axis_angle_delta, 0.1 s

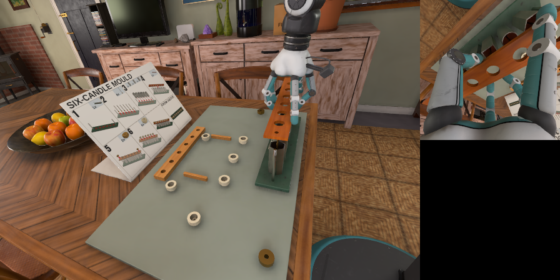R 436 -36 182, 9 2 -100, 98 19 9, 56, tips 0 -35 147, 103 -36 137, 21 30 147, -20 30 147, -99 -35 140. Base. Camera 275 525 455, 52 -64 -56, -82 -56 -12

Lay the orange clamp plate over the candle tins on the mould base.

position: 0.0 0.1 -0.5; gripper: 4.1; thumb: 0.0 0.9 -0.3; index: -0.4 0.3 0.3; middle: -0.2 -1.1 -0.3; ring: 0.3 -1.1 -0.3; little: -0.1 0.3 0.0
base: 0.0 0.0 0.0
